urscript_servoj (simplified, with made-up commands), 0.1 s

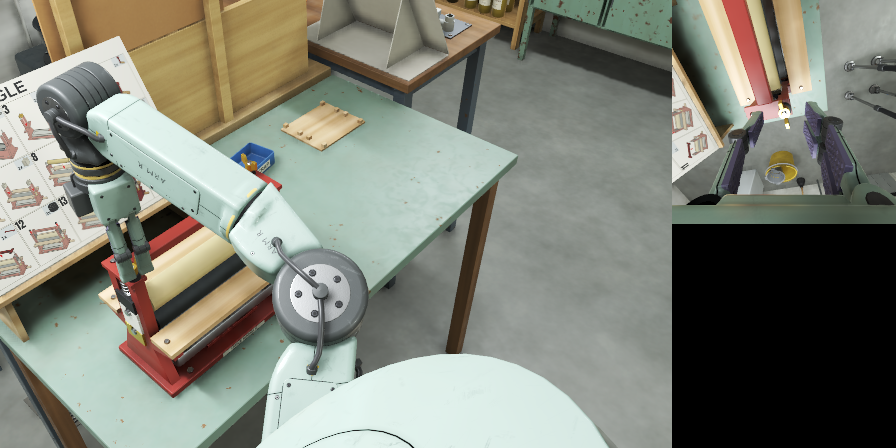R joints 64 117 -82 69 -66 106 113, 739 -244 293, 0 0 -100, -97 23 0, 52. Torso joints 617. Base. Camera 100 46 928, 48 -56 -67, -76 -66 0
servoj([1.1203, 2.0448, -1.4302, 1.1991, -1.1597, 1.8521, 1.9719])
rq_move(144)
set_torso([0.617])
set_base([0.000, 0.000, 0.0000])

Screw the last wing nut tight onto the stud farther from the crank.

servoj([1.1533, 2.0726, -1.4026, 1.2133, -1.1342, 1.8779, 1.9726])
rq_move(85)
